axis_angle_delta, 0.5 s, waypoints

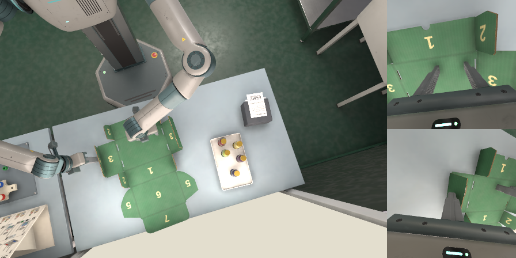R 626 -221 57, 0 29 -96, 0 96 29, 0. L 595 41 15, 0 0 -100, 1 100 0, 71. Base. Camera 798 202 1132, -14 5 -99, 34 94 0

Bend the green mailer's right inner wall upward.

right position: 0.1 0.8 0.7; rotation: 1.00 -0.01 -0.03 8.5; gripper: 1.5
left position: -0.2 0.1 -1.5; rotation: 0.65 0.73 -0.19 0.4; gripper: 7.2
base: 0.0 0.0 0.0
